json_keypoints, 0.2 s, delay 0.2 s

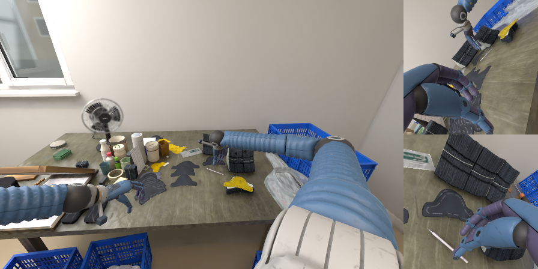R 564 -786 80, 8 11 -99, 24 -97 -9, 23, tips 15 23 144, 23 61 142, 6 61 142, -10 62 137. L 595 -269 136, 3 -34 -94, -8 94 -34, 50, tips 15 -9 144, 23 -73 142, 6 -74 142, -10 -74 138. Camera 60 -76 707, 59 -67 -45, -75 -66 1
{"right": {"points": [555.1, -798.8, 199.2, 559.1, -765.2, 82.1, 569.5, -806.8, 78.4], "thumb": [14.9, 22.8, 144.4], "index": [22.8, 60.7, 142.2], "middle": [5.7, 61.2, 141.8], "ring": [-10.3, 61.5, 137.2]}, "left": {"points": [591.5, -228.1, 248.8, 591.9, -236.0, 124.0, 597.7, -301.5, 147.8], "thumb": [14.7, -8.5, 144.1], "index": [22.9, -73.4, 141.9], "middle": [6.0, -73.5, 141.8], "ring": [-10.3, -74.5, 137.7]}}

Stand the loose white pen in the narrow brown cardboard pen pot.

{"right": {"points": [580.6, -796.1, 167.3, 574.2, -767.1, 49.1, 582.2, -809.2, 46.1], "thumb": [14.9, 22.1, 144.2], "index": [22.7, 60.4, 142.2], "middle": [5.5, 61.0, 141.6], "ring": [-10.3, 61.2, 137.2]}, "left": {"points": [591.6, -228.6, 248.5, 592.0, -236.5, 123.8, 597.8, -302.1, 147.6], "thumb": [14.7, -8.7, 143.5], "index": [22.9, -73.5, 141.9], "middle": [5.9, -73.6, 141.8], "ring": [-10.3, -74.6, 137.6]}}
